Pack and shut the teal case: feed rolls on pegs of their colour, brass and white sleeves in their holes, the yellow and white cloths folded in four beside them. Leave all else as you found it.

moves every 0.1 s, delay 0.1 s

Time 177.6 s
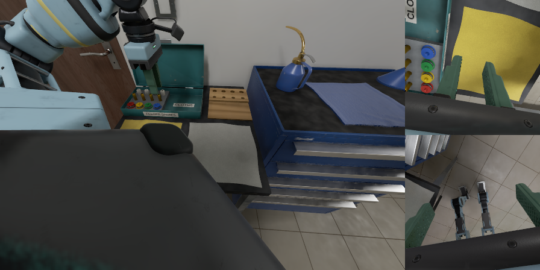C549 R594517260500600500558500419110e593497192 L466557347500600500493500400030e395530333 E554549

L515500502500503500500 B498501514
L517500502500503500500 B498501516
L515500501500503500500 B497501516
L513500501 B498500513
L508500500500501500500 B499500508
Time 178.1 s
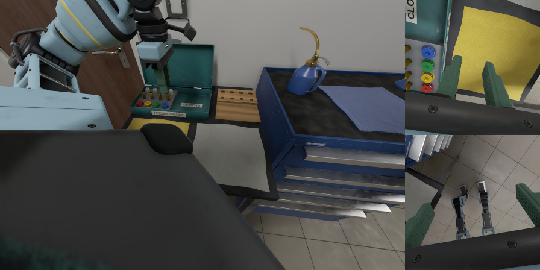C549 R594517260500600500558500419110e593497192 L474557348500600500488500401030e405536342 E554549

L504500500500501500500
hold
hold
hold
hold
B499500505
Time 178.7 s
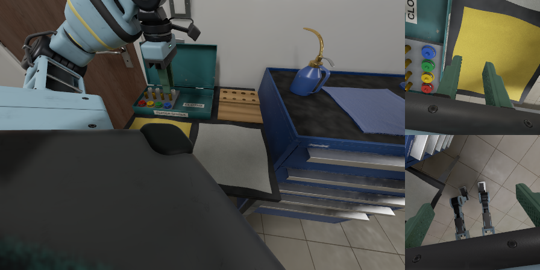C549 R594517260500600500558500419110e593497192 L475557348500600500487500401030e407537343 E554549

B498501515
B496501528
B494502541
B492502552
B491502560
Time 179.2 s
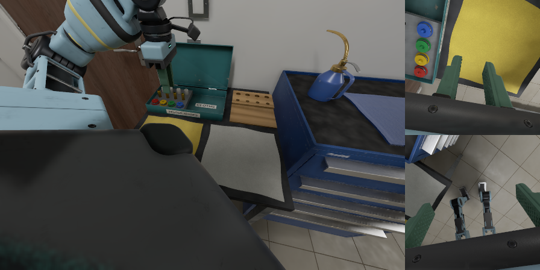C549 R594517260500600500558500419110e593497190 L475557348500600500487500401030e409537345 E554549

B490502568
B490503573
B490503576
B489503576
B489503575
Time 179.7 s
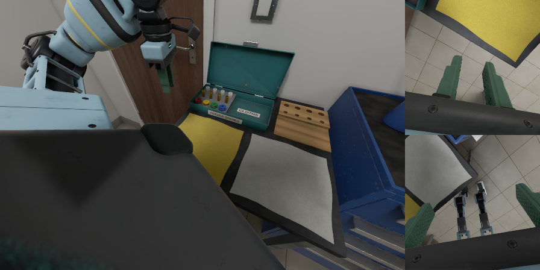C549 R594517260500600500558500419110e593497192 L475557348500600500487500401030e406537343 E554549

B490502570
B491502565
B492502558
B493502547
B495502536
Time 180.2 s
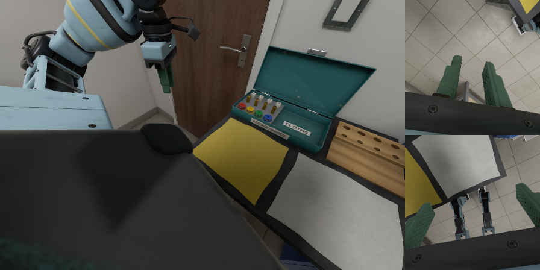C549 R594517260500600500558500419110e593497190 L475557348500600500487500401030e409537344 E554549

B497501524
B498500511
hold
hold
hold
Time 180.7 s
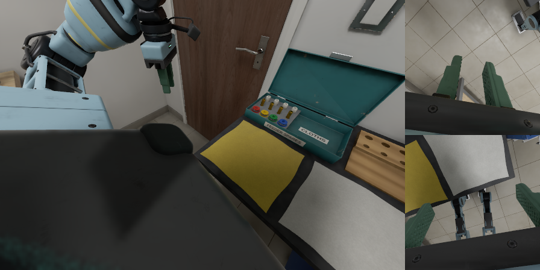C549 R594517260500600500558500419110e593497192 L475557348500600500487500401030e406537343 E554549

hold
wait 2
E494497
E473489
E442477
E411466
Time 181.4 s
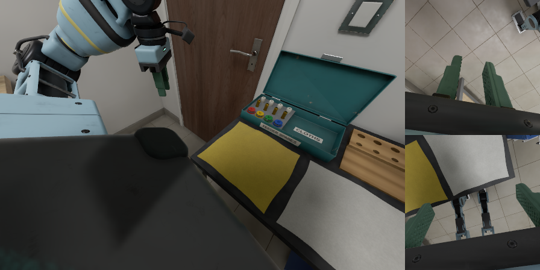C548 R592518265500600500563500422110e595498197 L469558346500600500493500400030e400538337 E551547

E394459
E397460
E419469
hold
hold
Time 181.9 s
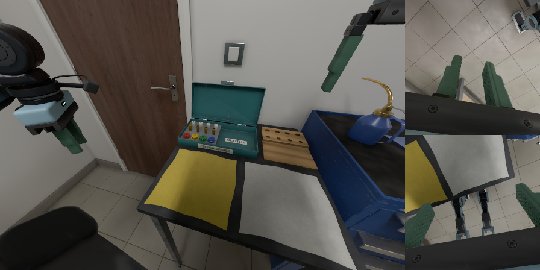C536 R563522304500600500593500464110e599502246 L416562313500600500543500410030e361542271 E522536

hold
hold
hold
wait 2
R498502500500502500460 L502501501500501500517
R497505501500503500460 L504502501
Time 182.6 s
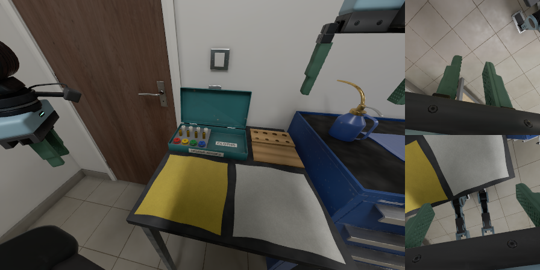C536 R561522305500600500594500466110e599502249 L414562310500600500545500411030e360542268 E520536

R496506502500504500460 L505503502500502500500
R496506502500504500460 L506503502500502500500
R495506501500504500469 L504503501500502500500e502501503
R495506501500504500500e499500501 L503503501e497481490
R495506501500504500500e500501501 L505502501500502500500e498464482
